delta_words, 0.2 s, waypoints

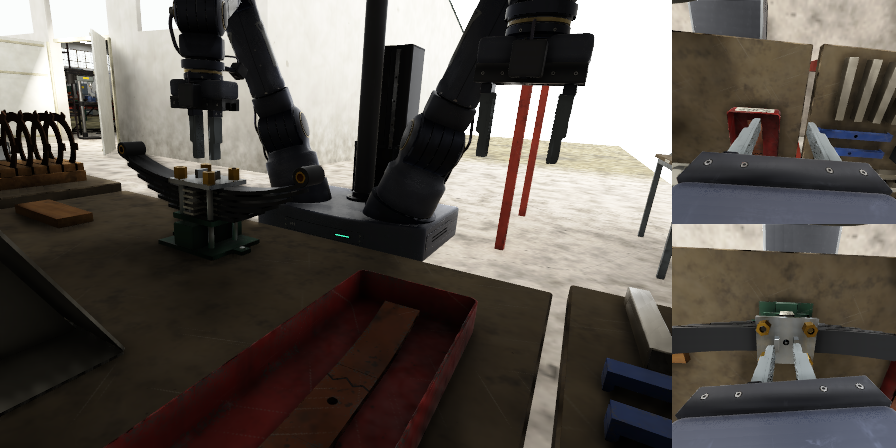R -226 87 725, 0 100 0, 91 0 -40, 25. L 215 36 479, 0 100 0, 86 0 -52, 66. Base. Camera 258, 1 28 96, 100 -5 0

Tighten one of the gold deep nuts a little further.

R right 13 down 1 near 33 ccw 23 L right 0 B500500500
